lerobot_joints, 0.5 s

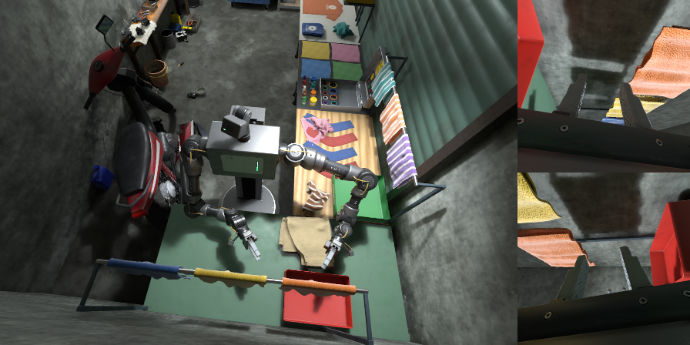R joints 35 6 -75 105 39 -28 -80, 553 122 1034, 80 58 16, 19 0 -98, 44. L joints 77 81 -122 103 47 13 -15, 563 447 1045, 86 -50 10, -13 -2 99, 44. Torso joints 734. Base. Camera 769 123 2278, -48 -3 -88, -9 100 2
{"right_j1.pos": 35.5, "right_j2.pos": 6.0, "right_j3.pos": -74.9, "right_j4.pos": 105.1, "right_j5.pos": 39.2, "right_j6.pos": -27.8, "right_j7.pos": -80.2, "right_grip.pos": 40, "left_j1.pos": 76.9, "left_j2.pos": 80.6, "left_j3.pos": -122.1, "left_j4.pos": 103.1, "left_j5.pos": 47.5, "left_j6.pos": 12.5, "left_j7.pos": -14.8, "left_grip.pos": 40, "t1.pos": 733.9, "forward.pos": 0.0, "left.pos": 0.0, "turn_left.pos": 0.0}

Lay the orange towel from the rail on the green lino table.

{"right_j1.pos": 40.9, "right_j2.pos": -2.2, "right_j3.pos": -76.5, "right_j4.pos": 84.4, "right_j5.pos": 40.6, "right_j6.pos": -5.1, "right_j7.pos": -82.3, "right_grip.pos": 40, "left_j1.pos": 63.2, "left_j2.pos": 67.6, "left_j3.pos": -113.8, "left_j4.pos": 78.0, "left_j5.pos": 74.9, "left_j6.pos": 22.1, "left_j7.pos": -8.1, "left_grip.pos": 40, "t1.pos": 733.7, "forward.pos": 0.0, "left.pos": 0.0, "turn_left.pos": 0.0}
